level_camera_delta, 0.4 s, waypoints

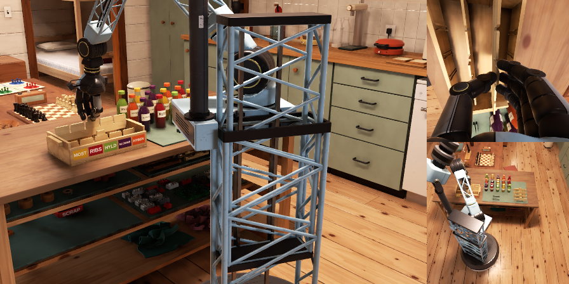R -481 524 1855, -13 98 16, -65 -21 73, 0, tips 0 -14 175, 30 6 176, 0 10 179, -30 6 176. Base. Camera 1464, 0 33 95, 100 0 0

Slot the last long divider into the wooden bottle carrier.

R500542500500500500499t500507497i500500500m500491497r500500500 B500500500
